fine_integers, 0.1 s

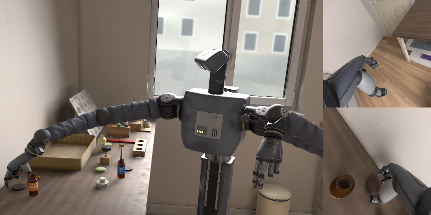R 588 -677 23, 0 0 -100, 76 -65 0, 45, tips 15 6 124, 15 89 126, 6 44 74, -10 40 66, -21 39 59. L 469 291 243, 0 0 -100, -100 0 0, 73, tips 15 -3 125, 24 -91 126, 7 -91 125, -10 -40 66, -22 -39 60. Base. Camera 1495 402 682, -88 -41 -22, -43 90 6
58764,-67666,2276,-28457,-13212,28,4508,1492,625,12426,1517,8887,12569,628,4378,7414,-1000,4038,6587,-2137,3864,5913,46920,29073,24301,22199,-22160,-16,7284,1497,-280,12469,2402,-9060,12562,664,-9068,12529,-980,-4013,6594,-2152,-3876,5950,0,0,0

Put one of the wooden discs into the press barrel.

58746,-67662,1300,-28466,-13219,18,3411,1492,1446,12426,1517,7994,12569,628,4329,7447,-999,4039,6670,-2141,3924,5945,46922,29084,24291,22198,-22159,-20,7346,1506,-225,12465,2399,-9077,12560,661,-9084,12530,-985,-4009,6566,-2128,-3873,5945,-1,0,-1
